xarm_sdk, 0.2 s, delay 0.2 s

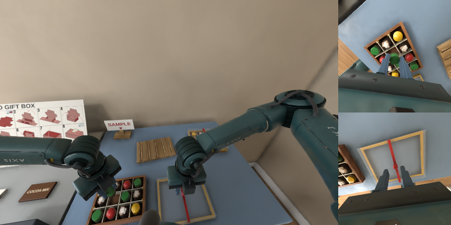R 291 -87 74, 0 1 -100, -1 -100 -1, 32. L 323 171 82, 1 0 -100, 73 -69 0, 26. Base. Camera 117 -12 522, 83 -11 -55, -13 -99 0
right.set_servo_cartesian([290.5, -86.6, 74.4, -179.7, 0.0, -0.4])
right.set_gripper_position(249)
left.set_servo_cartesian([322.6, 171.2, 81.7, 179.9, -0.3, 46.5])
left.set_gripper_position(200)
base.move(0.0, 0.0, 0.0)

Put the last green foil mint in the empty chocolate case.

right.set_servo_cartesian([291.3, -91.3, 71.8, -179.9, 0.1, 0.6])
left.set_servo_cartesian([315.4, 169.1, 78.7, 180.1, 0.0, 46.5])
left.set_gripper_position(179)
base.move(-0.1, 0.0, 0.0)
